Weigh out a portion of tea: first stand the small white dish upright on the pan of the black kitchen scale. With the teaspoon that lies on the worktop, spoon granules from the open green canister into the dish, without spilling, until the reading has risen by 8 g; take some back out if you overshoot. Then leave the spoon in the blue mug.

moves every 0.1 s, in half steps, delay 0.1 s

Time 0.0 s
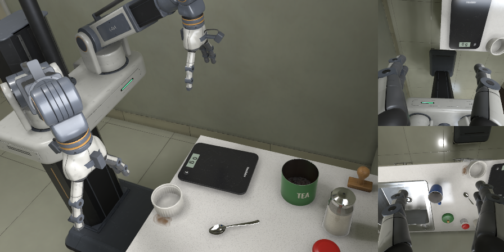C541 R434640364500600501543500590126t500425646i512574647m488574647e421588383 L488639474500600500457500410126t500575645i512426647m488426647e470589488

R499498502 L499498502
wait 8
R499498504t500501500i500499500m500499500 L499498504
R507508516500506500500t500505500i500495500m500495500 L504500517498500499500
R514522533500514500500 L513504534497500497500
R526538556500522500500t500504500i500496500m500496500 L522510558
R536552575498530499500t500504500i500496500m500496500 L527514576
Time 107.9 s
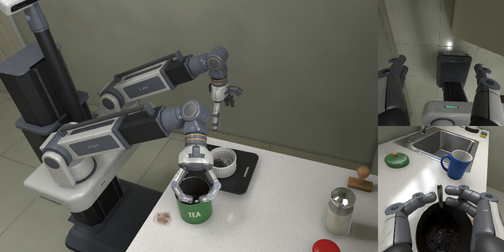C541 R479682385493549413402482498014t500484629i512515631m488515630e460660445 L502711509500600500457500410126t500575645i512426647m488426647e480661517

hold
R498500499
R500502497
hold
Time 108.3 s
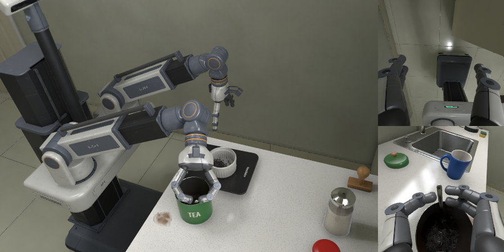C541 R479682385492549413402482498014t500484629i512515631m488515630e460660444 L502711509500600500457500410126t500575645i512426647m488426647e480661517

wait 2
Rt500505500i500495500m500495500
hold
Rt500505500i500495500
Rt500504500i500495500m500495500
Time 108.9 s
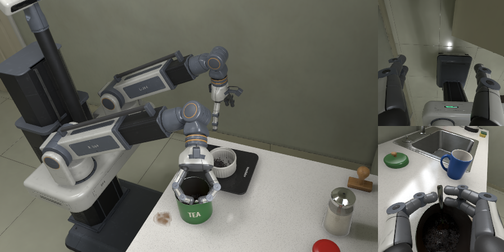C541 R479682385492549413402482498007t500487629i512512631m488512631e461660444 L502711509500600500457500410126t500575645i512426647m488426647e480661517

Rt500503500i500495500m500495500
Rt500499500i500499500m500499500
Rt500501498i500498498m500499499
Rt500502497m500499498
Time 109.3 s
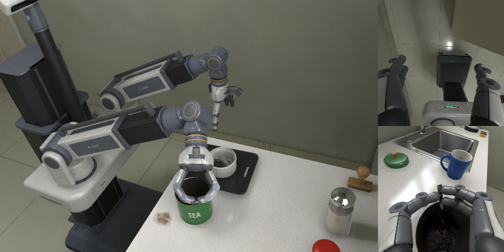C541 R479682385492549413402482498003t500489630i512509632m488509631e461660444 L502711509500600500457500410126t500575645i512426647m488426647e480661517

hold
Rt500504499i500497499m500498499
hold
hold
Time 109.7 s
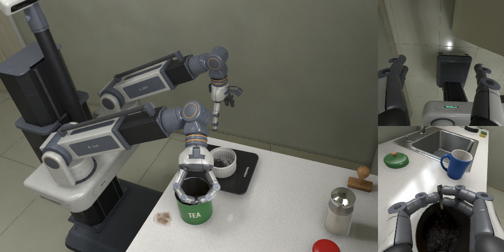C541 R479682385492549413402482498003t500489629i512509631m488509630e460660444 L502711509500600500457500410126t500575645i512426647m488426647e480661517

Rt500503498i500496498m500497499
hold
hold
hold
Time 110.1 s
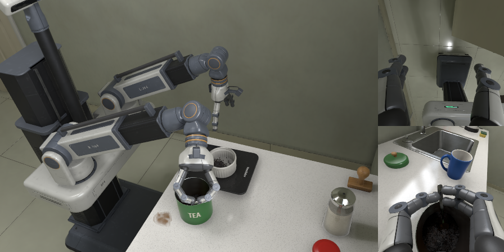C541 R479682385492549413402482498002t500489630i512509631m488509631e461660444 L502711509500600500457500410126t500575645i512426647m488426647e480661517

hold
hold
hold
R499492504497496497500
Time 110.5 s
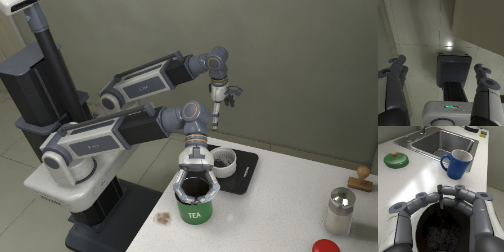C541 R479682385492549413402482498003t500489630i512509631m488509631e461660444 L502711509500600500457500410126t500575645i512426647m488426647e480661517

R496488507493494496500
R497488510492492493500
R498492509495488493500
R500494506500484494500
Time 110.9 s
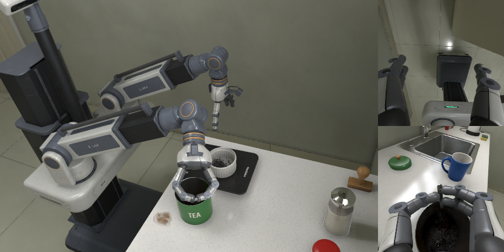C541 R479680386497546411401484495002t500489630i512509631m488509631e458661446 L502711509500600500457500410126t500575645i512426647m488426647e480661517

R500496506501482496500
R502498504503482497500
R500498503504480495500
R500498503504480495500
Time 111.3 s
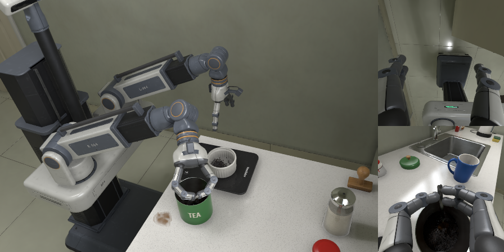C541 R480680387510546412402488483002t500489630i512509631m488509631e451661447 L502711509500600500457500410126t500575645i512426647m488426647e480661517

R500498506504480495500
R503500505504480495500
R502498504504480495500
R500498503505482497500
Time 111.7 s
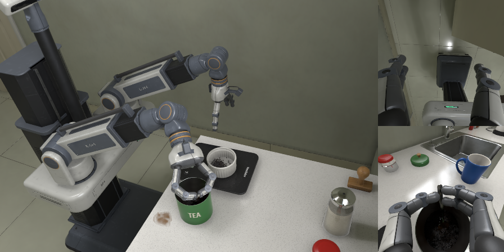C541 R481681388524549416406492468002t500489630i512509631m488509631e444661446 L502711509500600500457500410126t500575645i512426647m488426647e480661517

R500498506505482497500
R502502507507482498500
R500502506510486501500
R499502507510492503500
